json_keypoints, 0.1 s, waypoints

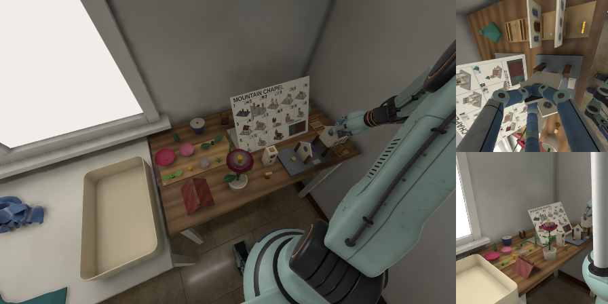R 364 -416 180, 48 8 -87, -78 50 -38, 0, tips 0 -6 145, 6 2 145, -10 6 146. Base. Camera 38 189 763, 52 -17 -84, -31 -95 0
{"arm": {"points": [306.5, -425.3, 284.8, 372.0, -420.9, 183.9, 356.4, -411.0, 176.2], "thumb": [0.0, -6.1, 145.5], "index": [5.7, 2.0, 145.0], "middle": [-9.5, 6.4, 146.5]}, "base": [0.0, 0.0, 0.000]}

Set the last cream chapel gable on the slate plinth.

{"arm": {"points": [306.9, -425.3, 266.3, 381.0, -426.2, 169.5, 347.5, -405.8, 153.1], "thumb": [0.0, 14.2, 131.7], "index": [-19.6, -10.8, 123.2], "middle": [19.1, -11.5, 123.1]}, "base": [-0.9, -0.1, 0.000]}
